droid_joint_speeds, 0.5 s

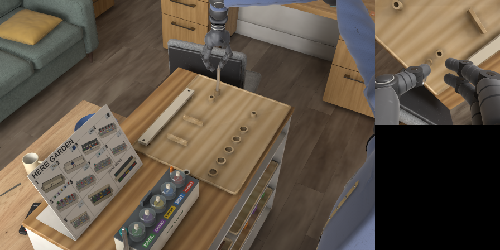R joints 123 45 -139 76 -72 29 70, 863 -561 223, -1 2 -100, 69 72 0, 23, tips 0 -24 177, 15 22 178, -15 23 179. Torso joints 666. Base. Camera 131 930 1407, 37 -63 -68, -86 -51 0

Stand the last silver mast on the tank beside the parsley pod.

[-0.12, 0.04, 0.05, -0.25, -0.06, -0.02, -0.26, 0.85, 0.000, 0.000, 0.000, 0.000, 0.000, 0.000, 0.000, 0.000, 0.000, 0.002, 0.000, 0.000, 0.000]
